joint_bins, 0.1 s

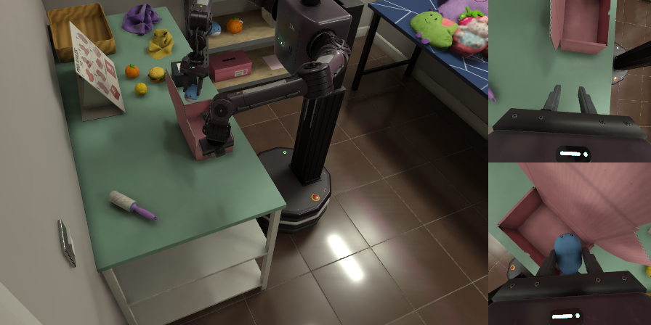R joints 99 43 -102 109 -62 -4 -73, 514 -90 970, 26 26 -93, 75 -66 3, 49. L joints 116 45 -133 74 -64 47 -148, 555 295 991, -9 -39 -91, -100 0 9, 34. Torso joints 740. Base. Camera 878 1194 2015, -29 -60 -75, -92 40 4

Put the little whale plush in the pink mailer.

119 125 124 124 137 122 122 113 128 128 128 128 128 128 128 79 128 128 128 128
